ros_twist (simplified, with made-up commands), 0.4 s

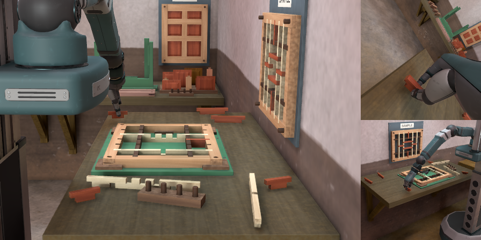R 92 743 41, 18 3 -98, -19 98 0, 0, tips 15 36 124, 16 57 125, 7 44 70. Base. Camera 312 -989 413, 0 97 -22, 100 0 1

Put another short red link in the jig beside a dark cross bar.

twist: {linear: {x: 0.023, y: -0.106, z: 0.097}, angular: {x: 0.00, y: 0.00, z: -0.02}}
gripper: {position: 0.000}
thumb: {thumb_x: 0.000, thumb_y: 0.000, thumb_z: 0.000}
index: {index_x: 0.000, index_y: 0.000, index_z: 0.000}
middle: {middle_x: 0.000, middle_y: 0.000, middle_z: -0.008}
cmd_vel: {linear: {x: 0.000, y: 0.000}, angular: {z: 0.000}}
